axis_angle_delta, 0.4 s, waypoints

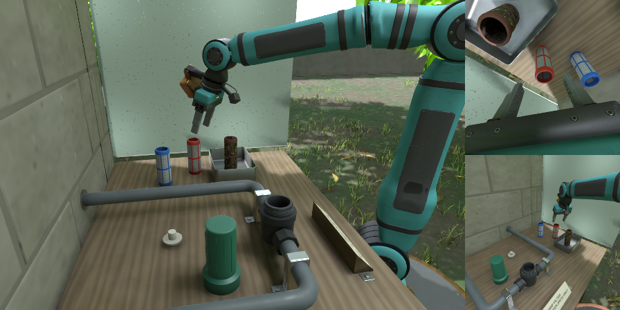R 474 -380 164, 23 -22 -95, 68 73 0, 68. Camera 718 520 452, -33 -86 -38, -93 36 0

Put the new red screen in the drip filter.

position: 2.5 -2.1 -7.0; rotation: -0.38 -0.54 0.75 1.0
